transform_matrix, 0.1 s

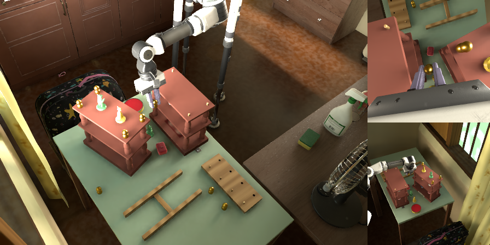R 906 -30 270, 18 24 -95, 81 -58 1, 21. Base. Camera 1736 261 1276, -60 -12 -79, -26 96 5
matrix: 0.554 0.813 0.180 0.906 0.777 -0.583 0.239 -0.030 0.299 0.007 -0.954 0.270; gripper: 0.021
base: 0.000 0.000 0.000

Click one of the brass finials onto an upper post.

matrix: 0.485 0.860 0.160 0.912 0.820 -0.510 0.259 0.027 0.304 0.006 -0.953 0.294; gripper: 0.000
